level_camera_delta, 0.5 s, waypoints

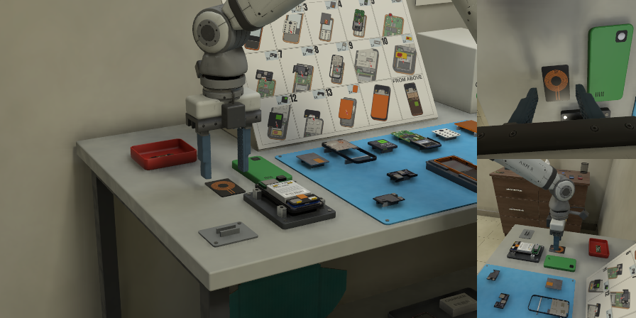R -26 453 1197, 1 100 0, 89 0 46, 56. Camera 490, 0 34 94, 100 1 0

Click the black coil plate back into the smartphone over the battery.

R499527501500500500500
